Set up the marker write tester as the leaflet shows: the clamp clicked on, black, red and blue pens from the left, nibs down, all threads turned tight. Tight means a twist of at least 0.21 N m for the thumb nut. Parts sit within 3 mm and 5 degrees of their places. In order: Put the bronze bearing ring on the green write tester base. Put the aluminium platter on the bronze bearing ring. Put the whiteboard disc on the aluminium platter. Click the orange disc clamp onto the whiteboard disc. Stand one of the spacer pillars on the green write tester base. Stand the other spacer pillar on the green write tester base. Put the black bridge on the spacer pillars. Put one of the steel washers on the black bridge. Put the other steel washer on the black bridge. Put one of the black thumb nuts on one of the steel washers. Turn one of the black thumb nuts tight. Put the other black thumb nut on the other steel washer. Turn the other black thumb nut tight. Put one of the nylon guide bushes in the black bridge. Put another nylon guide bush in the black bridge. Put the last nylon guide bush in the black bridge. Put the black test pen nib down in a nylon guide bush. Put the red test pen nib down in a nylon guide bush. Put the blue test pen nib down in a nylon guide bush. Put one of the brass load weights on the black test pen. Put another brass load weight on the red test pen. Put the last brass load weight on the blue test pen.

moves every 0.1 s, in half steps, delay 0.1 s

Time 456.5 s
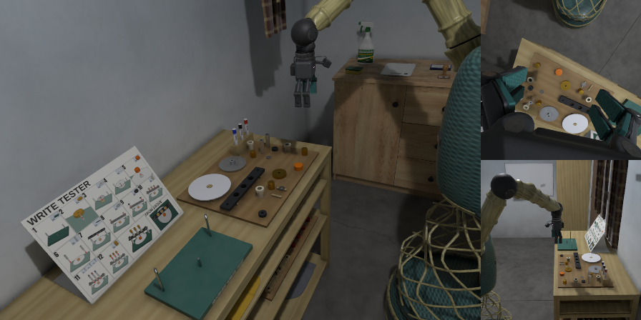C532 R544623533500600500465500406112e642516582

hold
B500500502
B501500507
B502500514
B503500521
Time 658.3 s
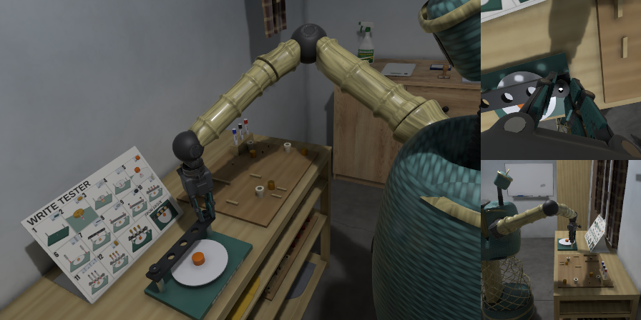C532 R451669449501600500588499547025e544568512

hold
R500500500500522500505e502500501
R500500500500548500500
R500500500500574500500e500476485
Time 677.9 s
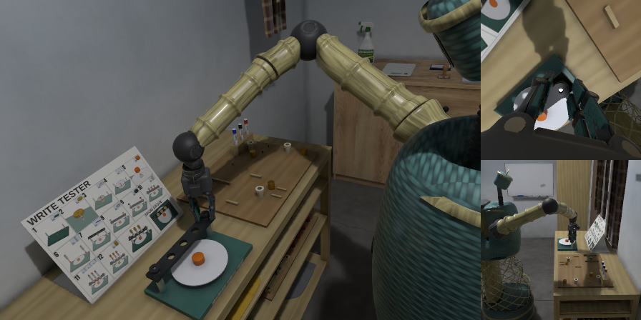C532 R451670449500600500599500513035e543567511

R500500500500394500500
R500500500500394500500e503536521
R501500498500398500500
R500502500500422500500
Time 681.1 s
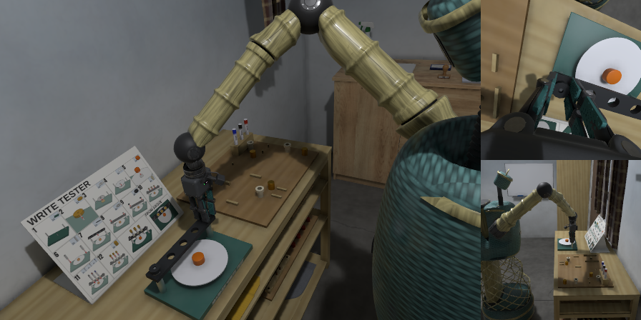C532 R451670450500600499444499417026e540540484

R499500498501604498500
R499500498500606500500e486464418
R499500498500606500500
R499500498500606500500e484472413
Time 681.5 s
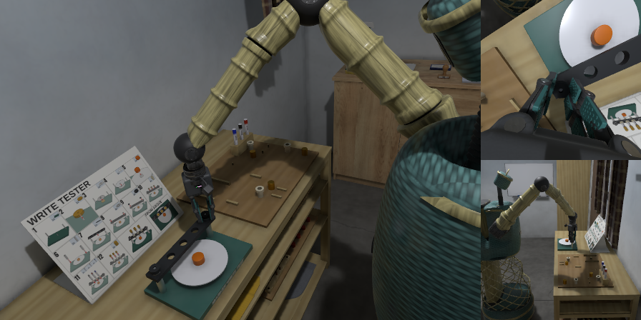C532 R451670450500600500400500493026e537530463

R499500496501600498500
R499500496502578499500e487486432
R499500496502550499500
R499500498500524500500
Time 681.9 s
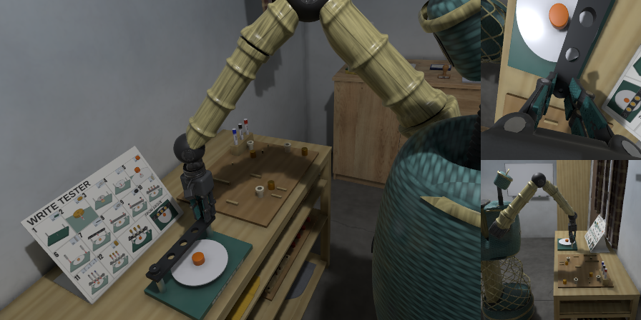C532 R451670450500600501417500555026e535526449

hold
hold
R500500500500500500500
hold
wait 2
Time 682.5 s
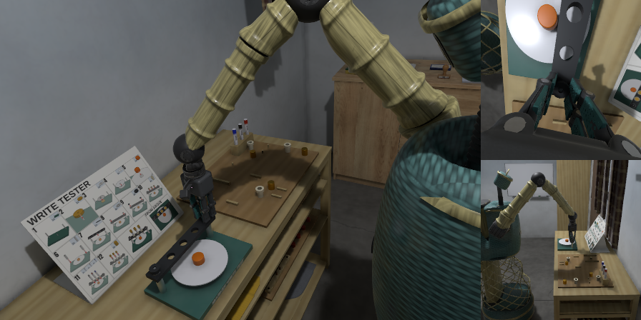C532 R451670450500600501421500561026e535526448

R499500498500476500510
R499500496500450500500
R499500496500424500500e512514563
R501500498500404500500
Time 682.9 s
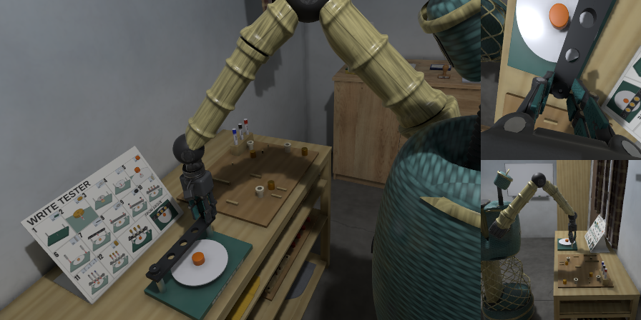C532 R451670449500600501408500540036e535527452

R499500502500396500500
R500500500500394500500e514532588
R500498500500394500500
R501500502500394500500
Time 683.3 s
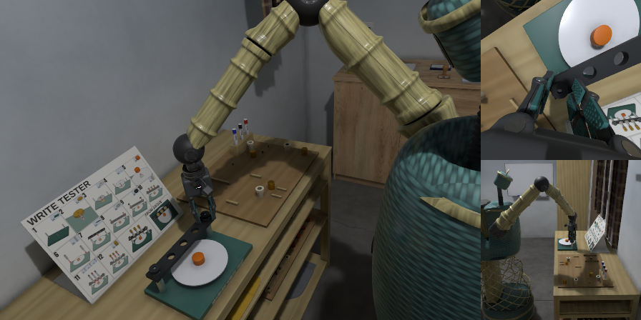C532 R451670449500600501407500463036e538532469

R500500500500394500500e513544578
R499500498500394500500
R499500502500394500500
R499500502500394500500e508550564
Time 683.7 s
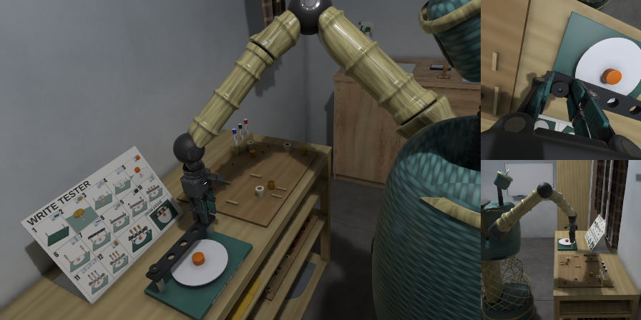C532 R451670449500600500471500404036e541543489

R501500498500392500500
R502502501500394500500e507550553
R500500500500396500500
R500500500500394500500e505548545
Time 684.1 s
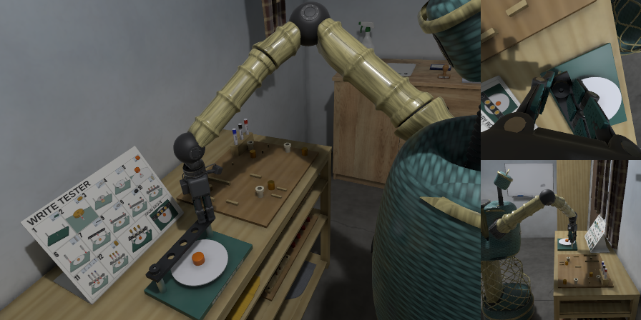C532 R451670449500600500549500413036e543554501

R501500498500394500500
R500502500500394500500e503546536
R500500500500392500500e503546534
R500500500500392500500e502544532
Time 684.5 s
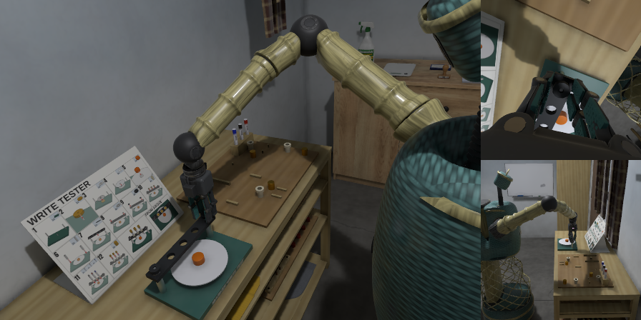C532 R451670449500600499597500476036e543564509

R500500500502394501500
R501500498502394501500e500538523
R501500498500394500500
R501502502500394500500e503538521
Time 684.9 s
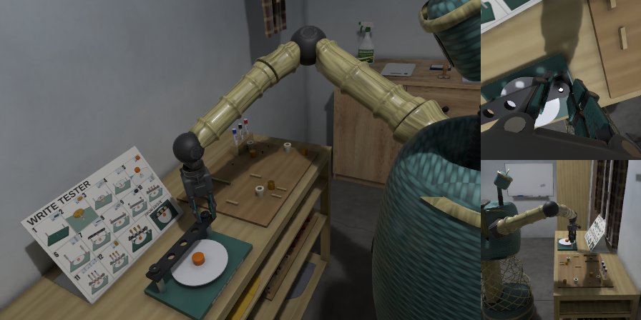C532 R451670449500600500585500553036e543572514

R500500500500394500500
R501500498500398500500e502532517
R501500498500422500500
R500500500500450500500
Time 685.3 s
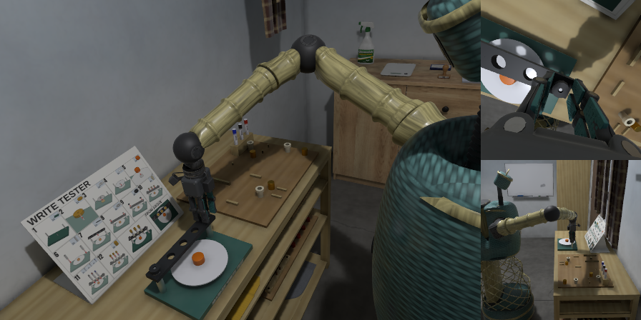C532 R451670449500600500534500594036e544577517

R500500500500474500500
hold
hold
hold
R501500498500522500464e500500500
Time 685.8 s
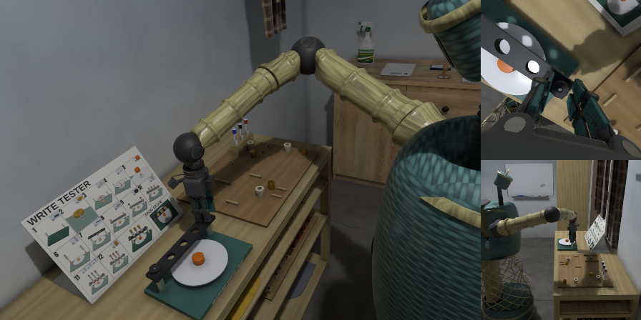C532 R451670449500600500518500598036e544579518

R501498498500548500500
R500500500500574500500e499480489
R499498502500594500500
R499498502500602500500e498470483
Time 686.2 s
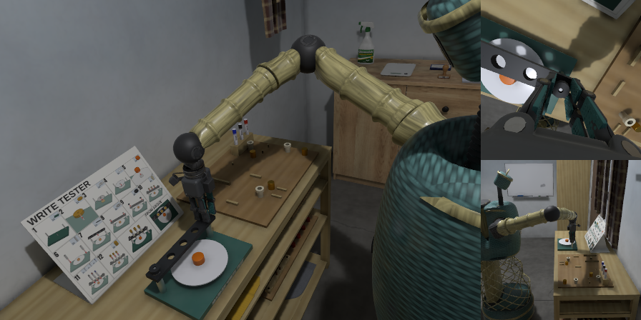C532 R451670449500600500556500583027e544575516

R499498502500604500500
R499498502500606500500e499466481
R499498502500606500500
R499498502501604498500e498464477
